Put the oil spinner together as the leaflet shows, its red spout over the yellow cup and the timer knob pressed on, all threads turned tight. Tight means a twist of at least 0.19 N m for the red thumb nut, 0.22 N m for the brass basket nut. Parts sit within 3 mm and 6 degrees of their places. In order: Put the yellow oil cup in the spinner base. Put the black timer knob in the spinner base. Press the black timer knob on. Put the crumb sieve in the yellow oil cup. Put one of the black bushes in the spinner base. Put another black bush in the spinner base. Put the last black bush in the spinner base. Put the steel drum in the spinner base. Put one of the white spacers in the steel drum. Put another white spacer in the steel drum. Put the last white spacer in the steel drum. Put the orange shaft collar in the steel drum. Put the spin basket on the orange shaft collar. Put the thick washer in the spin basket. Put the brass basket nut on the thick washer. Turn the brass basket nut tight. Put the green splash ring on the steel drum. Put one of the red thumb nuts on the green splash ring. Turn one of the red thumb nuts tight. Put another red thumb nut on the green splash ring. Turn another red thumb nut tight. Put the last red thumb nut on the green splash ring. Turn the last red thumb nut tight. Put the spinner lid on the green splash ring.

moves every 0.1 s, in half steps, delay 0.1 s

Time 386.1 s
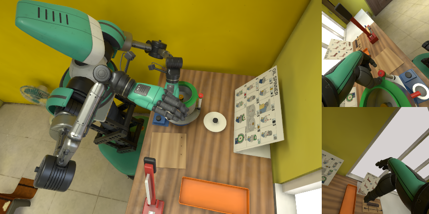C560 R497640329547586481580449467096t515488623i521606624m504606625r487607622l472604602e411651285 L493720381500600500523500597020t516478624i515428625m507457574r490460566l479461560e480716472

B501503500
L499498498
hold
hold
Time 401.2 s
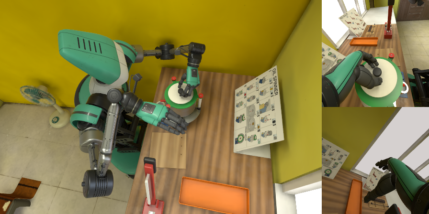C560 R498669330547586481580449467096t515488623i521606624m504606625r487607622l472604602e429690284 L510719401453588489477499597038t515480625i524427626m506427625r490459563l478460556e493733483

L499490504r500500502
L499478504l501500501
L501456502
L502434500
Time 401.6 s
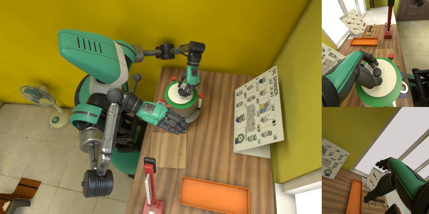C560 R498669330547586481580449467096t515488623i521606624m504606625r487607622l472604602e429690284 L510717401453588489477499597039t515480625i524426626m506426626r490459566l478460558e494732483

L500418498l500501501e521446483
L498416500e518434494
L498428500e514442495
L500452502
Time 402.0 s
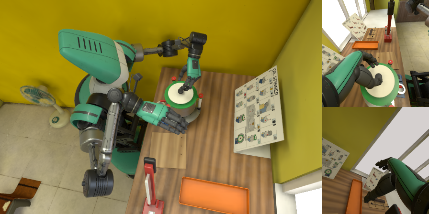C560 R498669330547586481580449467096t515488623i521606624m504606625r487607622l472604602e429690284 L510703401453588490477499597039t515480625i524426626m506426626r490459566l479461559e498722480

L500476500
hold
hold
hold
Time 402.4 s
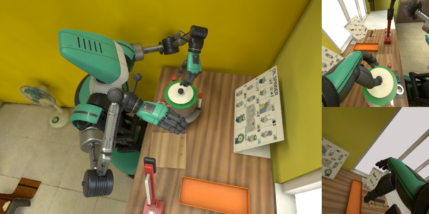C560 R498669330547586481580449467096t515488623i521606624m504606625r487607622l472604602e429690284 L510696401453588490477499597039t515480625i524426626m506426626r490459566l479461559e499717479

hold
Le502518478
Le504532460
Le505536448
Le504530453
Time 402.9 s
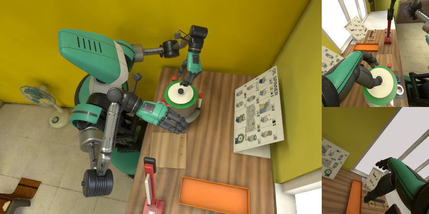C560 R498669330547586481580449467096t515488623i521606624m504606625r487607622l472604602e429690284 L510696402453588489477499597039t515480625i524426626m506426626r490459566l479461559e499720475

hold
hold
hold
hold
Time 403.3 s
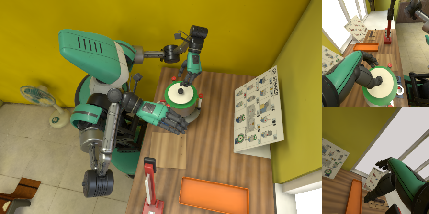C560 R498669330547586481580449467096t515488623i521606624m504606625r487607622l472604602e429690284 L510696401453588489477499597039t515480625i524426626m506426626r490459566l479461559e500724469

hold
hold
hold
hold
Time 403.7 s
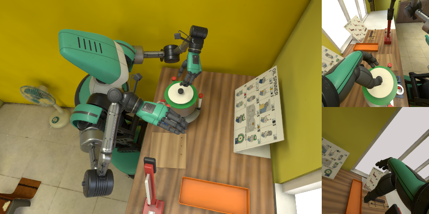C560 R498669330547586481580449467096t515488623i521606624m504606625r487607622l472604602e429690284 L510696401453588490477499597039t515480625i524426626m506426626r490459566l479461559e500724469

hold
hold
hold
hold
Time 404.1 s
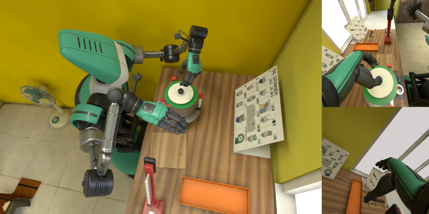C560 R498669330547586481580449467096t515488623i521606624m504606625r487607622l472604602e429690284 L510696401453588490477499597039t515480625i524426626m506426626r490459566l479461559e500724469

done
